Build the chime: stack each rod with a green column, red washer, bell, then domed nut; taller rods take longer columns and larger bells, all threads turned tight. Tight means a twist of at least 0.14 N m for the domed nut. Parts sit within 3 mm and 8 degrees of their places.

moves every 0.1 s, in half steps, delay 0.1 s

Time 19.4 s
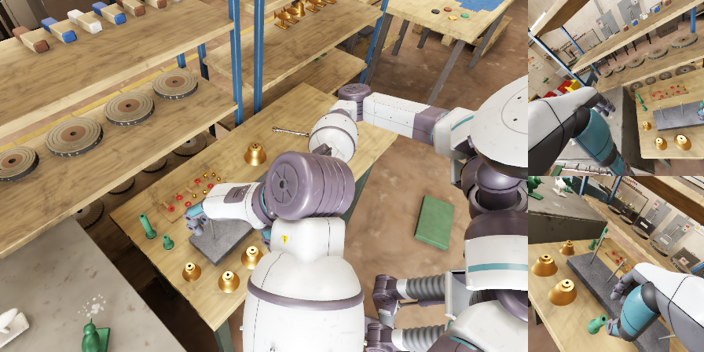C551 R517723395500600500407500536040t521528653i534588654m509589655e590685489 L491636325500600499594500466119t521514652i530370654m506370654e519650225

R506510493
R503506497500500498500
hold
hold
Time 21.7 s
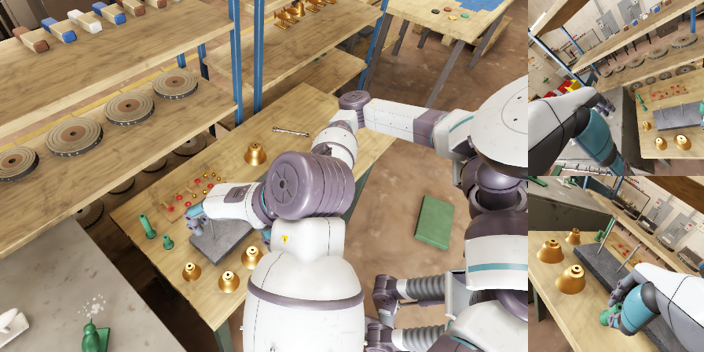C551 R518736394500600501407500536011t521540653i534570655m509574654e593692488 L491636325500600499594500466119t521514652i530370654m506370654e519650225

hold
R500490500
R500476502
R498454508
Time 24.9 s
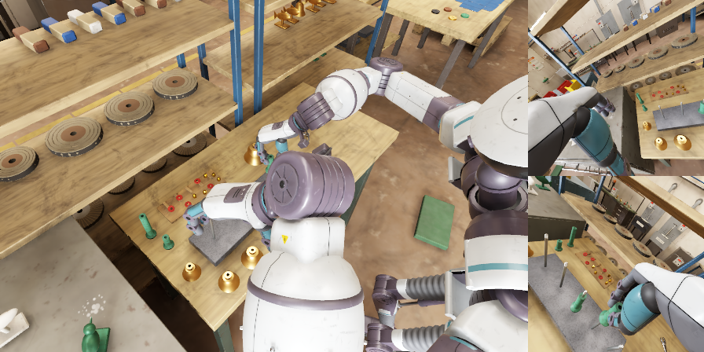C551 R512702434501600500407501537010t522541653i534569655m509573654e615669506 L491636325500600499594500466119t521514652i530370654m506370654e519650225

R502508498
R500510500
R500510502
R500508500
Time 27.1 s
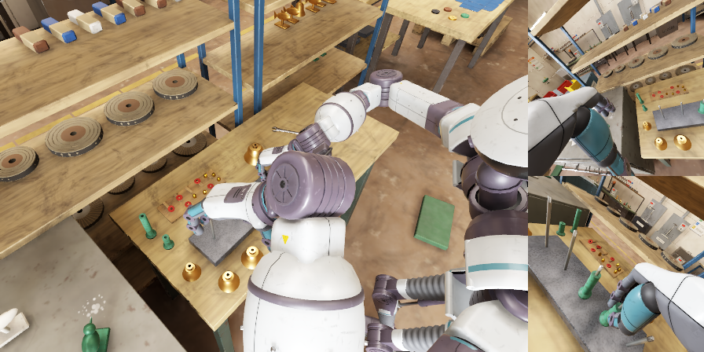C551 R513728434498600501407498537010t522540653i534569655m509572654e621680505 L491636325500600499594500466119t521514652i530370654m506370654e519650225

R498502500t500505499i500498499m500498499 L492504482500496500500e520486474
Rt500499500i500501500m500501500 L485506466500492500500e538476451
R500500500 L478510452502488500500e550474440
R500490500i500501500m500501500 L475510447502486500500e550482444
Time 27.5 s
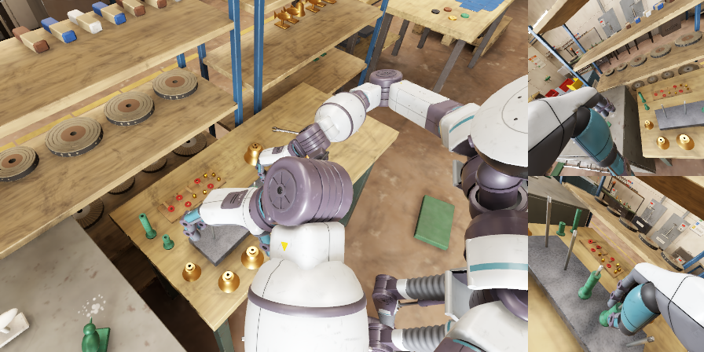C551 R513728434498600501407498537012t522539653i534569655m509573654e621680505 L489637321500600499595499469119t521514652i530370654m506370654e523647219

R500478500t500500499i500501500m500501500 L476512450502488500500
R500454502t500498500i500503500m500502500 L480508461500490500500
R498434500t500494500i499508500m500507500 L485508468500492500500
R489422495t500491500i499515499m500510499 L482508463500490502500
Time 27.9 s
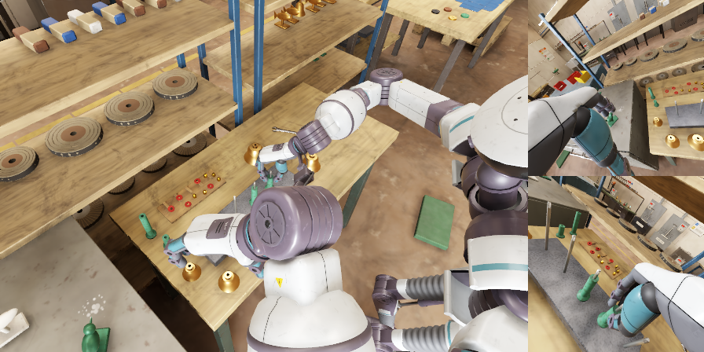C551 R513723434498600501407498537015t522537653i534571655m509575655e620678506 L484639311501600500597499477119t521514652i530370654m506370654e532646210

R474422488500502500500t500489500i500515500m500511500 L478510452500488502500
R448434476500504500500t500493500m500508500 L475512447500488500500
R425448467500506498500t500497500 L476510450502488500500
R409468459500506498500t500501500 L481508465502492500500
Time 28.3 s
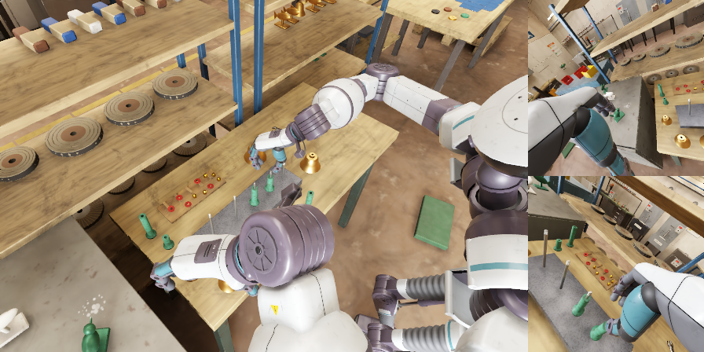C551 R507707431498600501408497538040t521527653i534587655m509587654e611673504 L480641302500600500599500485119t521514652i530370654m506370654e538646205

R403480458500506500500 L488506479500494500500
R401494457500508500500 L496502491
R401500457500508500500
R403506456502506500500
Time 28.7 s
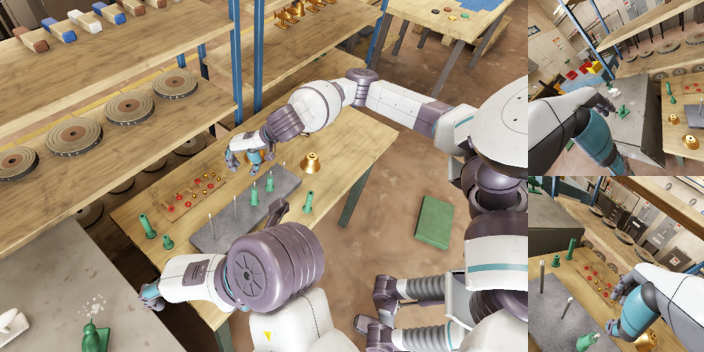C551 R487703423499600501410499543040t521527653i534588655m509588654e590672493 L477642297500600500599500490119t521514652i530370654m506370654e541646202

R405506456502506502500
R417510461500506502500
R431510468500506502500
R444508477 L500500502
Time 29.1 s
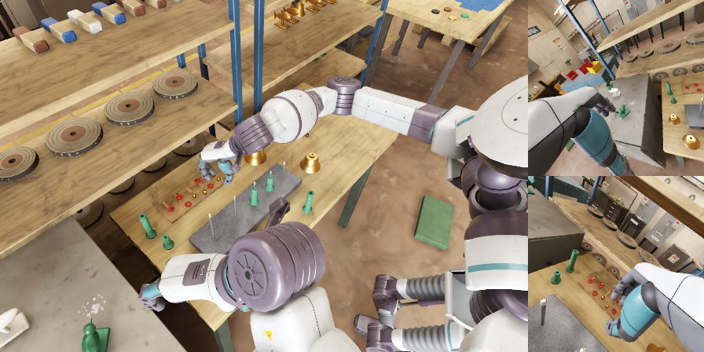C551 R468704414500600501412500547040t521528653i534588655m509588654e573672480 L478642297500600500599500490119t521514652i530370654m506370654e541646202

R449508480502504502500
R440510476502504502500
R425514467500506502500
R411516459500506502500
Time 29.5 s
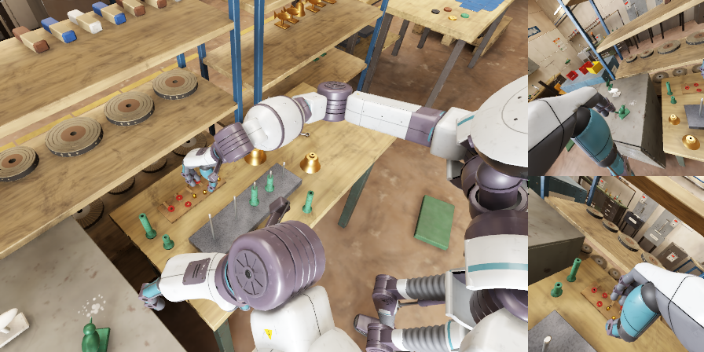C551 R456706409500600501413500550040t521528653i534588655m509588654e564671471 L478642297500600500599500490119t521514652i530370654m506370654e541646202

R403518456500506500500
R401516455500506502500e441496407
R401516455500508502500e444490401
R405518456502506502500e446466404
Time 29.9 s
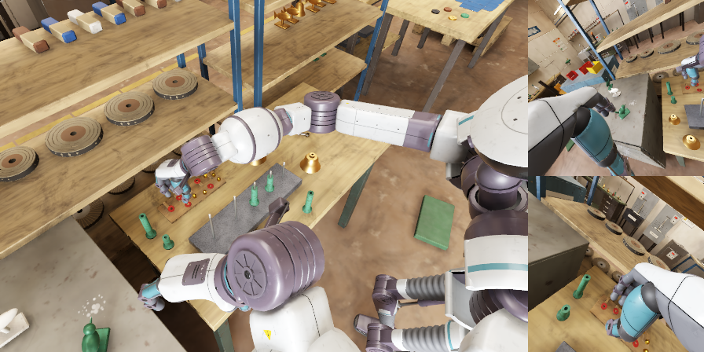C551 R436709400502600500416501554040t521528653i534588655m509588654e551670453 L477642297500600500599500490119t521514652i530370654m506370654e541646202

R409516457502506502500e451462401
R420512466501506504500
R437512471
R459508483501504504500
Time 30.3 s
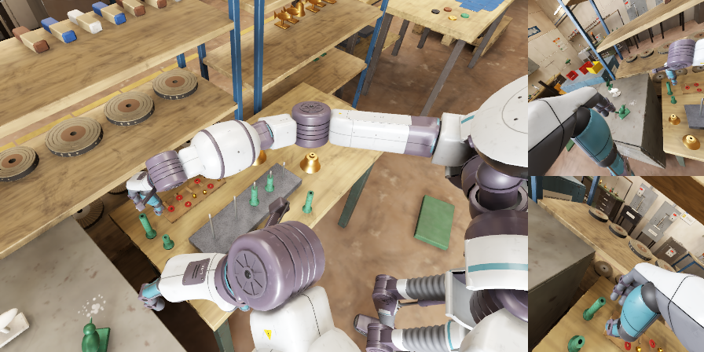C551 R417712392502600500418502558040t521528653i534588655m509588654e540663431 L477642297500600500599500490119t521514652i530370654m506370654e541646202

R477504491e489486469
R488502497e492482488
R494500501500500502500e497484497
hold
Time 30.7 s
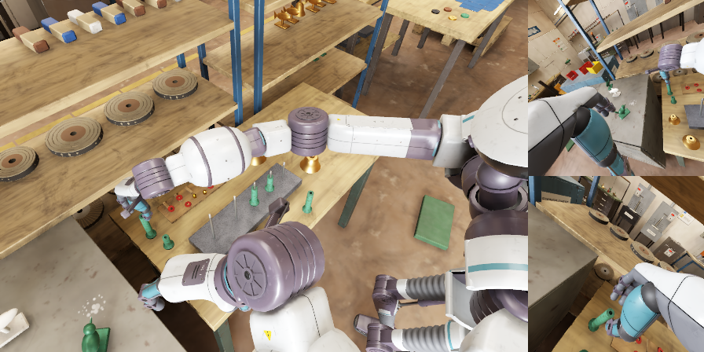C551 R411713389501600501419500559040t521528653i534588655m509588654e537660423 L477642297500600500599500490119t521514652i530370654m506370654e541646202

hold
hold
hold
hold
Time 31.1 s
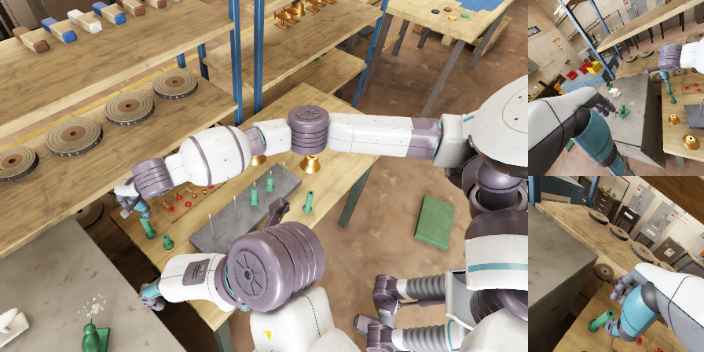C551 R411713390501600500419500559040t521528653i534588655m509588654e537659423 L477642297500600500599500490119t521514652i530370654m506370654e541646202

R500510500t500503500i500495500m500497500
R500524500t500505500i500494500m500495500e498502500
R500542502i500494500e500498502
R500548502t500504500i500494500m500495500
R498542502t500503500i500494500m500495500
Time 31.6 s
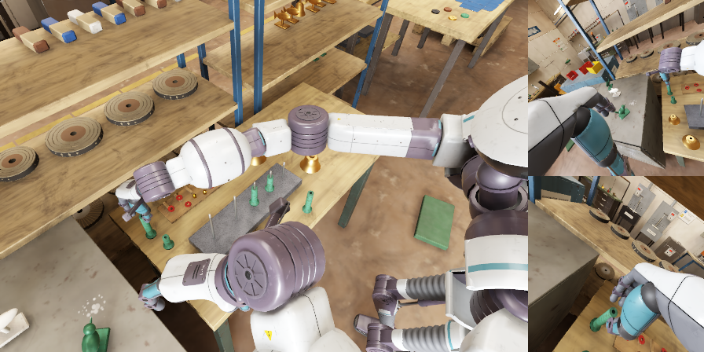C551 R411718390501600501419500559031t522532653i534583655m509584654e537660423 L478642297500600500599500490119t521514652i530370654m506370654e541646202

R500528500t500503500i500494500m500495500
R500512500t500504500i500494499m500495500
R500504500t500504500i500494499m500495500
Rt500504500i500494500m500495500
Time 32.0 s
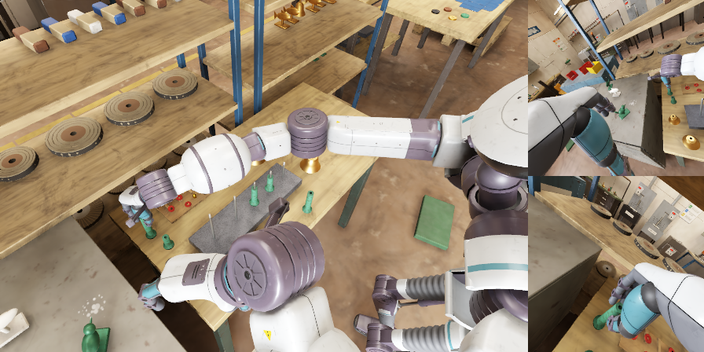C551 R411724390500600500419500559021t522535653i534575655m509578654e537662422 L477642297500600500599500490119t521514652i530370654m506370654e541646202

Rt500504500m500495500
Rt499504500i500495500m500498500
Rt500502499i499498499m500499499
Rt500508498i499496498m500496498
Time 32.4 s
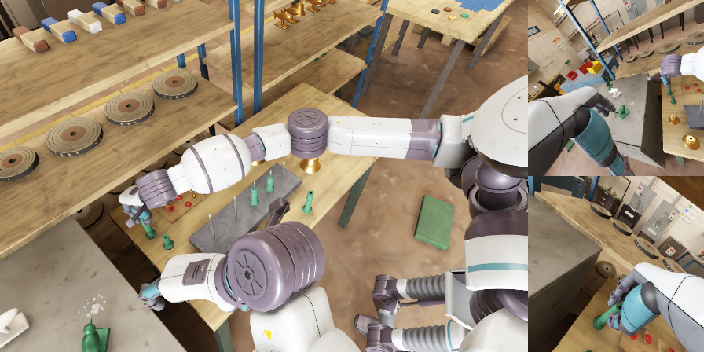C551 R410724390500600500419500559013t522539653i534570655m509574655e537662422 L477642297500600500599500490119t521514652i530370654m506370654e541646202

Rt501515496i498493497m500493497
Rt501511497i499494498m500494498
Rt501511497i499493498m500494498
hold
hold
